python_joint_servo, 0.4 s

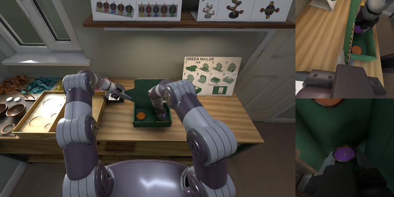R joints -20 31 43 68 -20 45 -56, 475 -96 39, 0 -26 -97, 100 1 0, 67. L joints 12 51 13 71 -128 -71 49, 549 124 131, -1 -76 -65, -100 0 2, 7. Torso joints 659. Base. Head 0 50. Camera 21 1 751, 64 0 -77, 0 -100 0
right.servo_j([-0.349, 0.541, 0.752, 1.188, -0.354, 0.778, -0.969])
right.gripper.move(0.067)
left.servo_j([0.211, 0.889, 0.220, 1.234, -2.234, -1.231, 0.854])
left.gripper.move(0.007)
torso.move(0.659)
base.move(0.000, 0.000, 0.000)
head.move(0.001, 0.871)

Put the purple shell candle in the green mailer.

right.servo_j([-0.350, 0.584, 0.764, 1.166, -0.373, 0.741, -0.945])
right.gripper.move(0.059)
left.servo_j([0.210, 0.890, 0.220, 1.233, -2.234, -1.232, 0.855])
left.gripper.move(0.000)
